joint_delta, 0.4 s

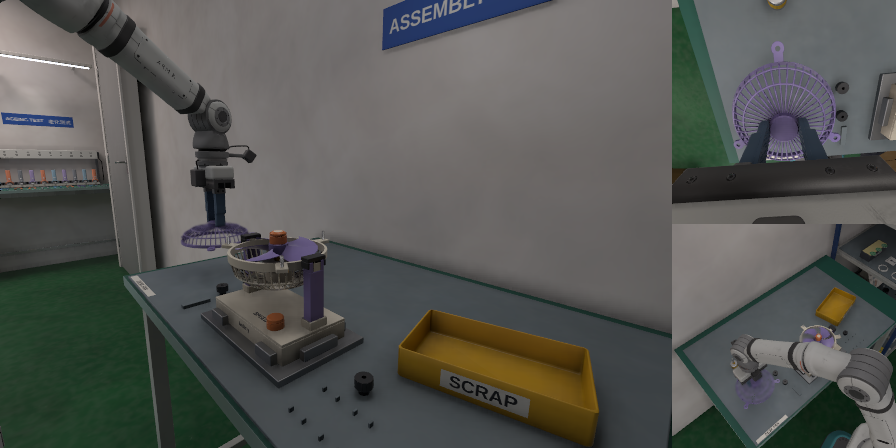R joints -4 22 99 0 60 19, 579 37 138, -1 0 -100, -26 -97 1, 35. Torso joints 372. Base. Camera 98 -593 275, 83 53 -19, 54 -84 1

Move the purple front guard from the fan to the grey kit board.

R490558547499391508494
